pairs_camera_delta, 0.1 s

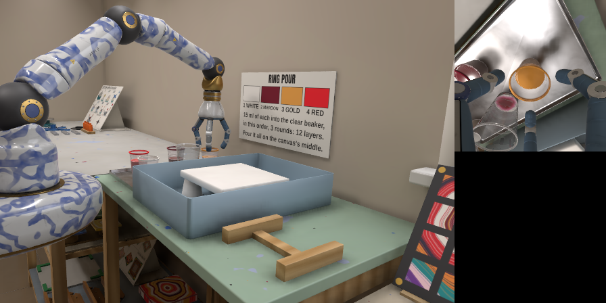R -57 -22 1184, -5 98 18, 84 14 -53, 78, tips 0 -47 146, 41 24 146, -41 24 146. Base. Camera 290, 4 -98 -18

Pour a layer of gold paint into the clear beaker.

position x=-1 y=+23 z=+5 rotation rx=+0.0 ry=+0.5 rz=+0.1 grip=-1 thumb thumb_x=+0 thumb_y=+1 thumb_z=+0 index index_x=-1 index_y=+0 index_z=+0 middle middle_x=+1 middle_y=-1 middle_z=+0 | base forward=+0 left=+0 turn_left=+0.0
